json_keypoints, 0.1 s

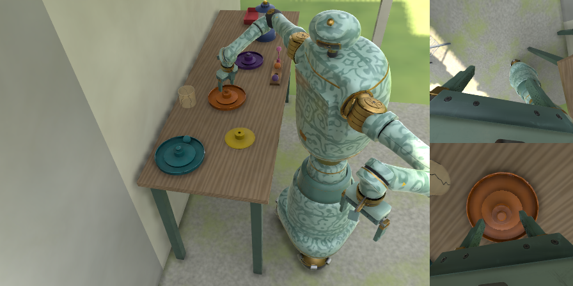R 330 -529 89, 7 -16 -98, -91 -42 0, 75. L 267 546 319, 0 0 -100, 29 -96 0, 110. Base. Camera 746 980 1246, -14 -69 -71, -95 30 -10
{"right": {"points": [321.7, -509.8, 207.5, 373.1, -509.5, 89.2, 286.9, -548.9, 89.6]}, "left": {"points": [267.4, 546.0, 439.1, 286.4, 483.8, 319.1, 248.4, 608.2, 319.1]}, "base": [0.0, 0.0, 0.000]}

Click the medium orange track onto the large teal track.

{"right": {"points": [322.7, -510.4, 189.2, 374.1, -510.2, 70.9, 287.8, -549.5, 71.3]}, "left": {"points": [267.5, 546.0, 439.0, 286.6, 483.9, 319.0, 248.5, 608.2, 319.0]}, "base": [0.0, 0.1, 0.000]}
